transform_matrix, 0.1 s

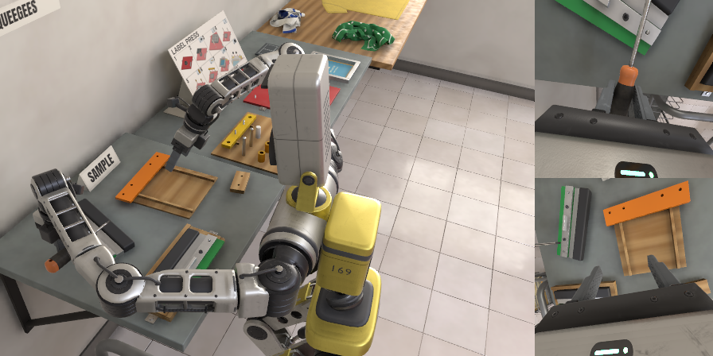R 427 -135 1023, 40 9 -91, -4 -99 -12, 80. L 563 196 940, 0 0 -100, -98 19 0, 32. Base. Camera -77 853 1861, 19 -75 -63, -96 -29 5
right matrix: 0.916 -0.037 0.399 0.427 -0.080 -0.993 0.092 -0.135 0.393 -0.116 -0.912 1.023; gripper: 0.080
left matrix: -0.192 -0.981 0.002 0.563 -0.981 0.192 0.004 0.196 -0.004 -0.001 -1.000 0.940; gripper: 0.032
base: 0.000 0.000 0.000

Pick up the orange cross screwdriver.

right matrix: 0.916 -0.037 0.399 0.426 -0.080 -0.993 0.092 -0.135 0.393 -0.116 -0.912 1.023
left matrix: 0.130 -0.992 0.003 0.554 -0.992 -0.130 -0.004 0.197 0.004 -0.003 -1.000 0.940; gripper: 0.000
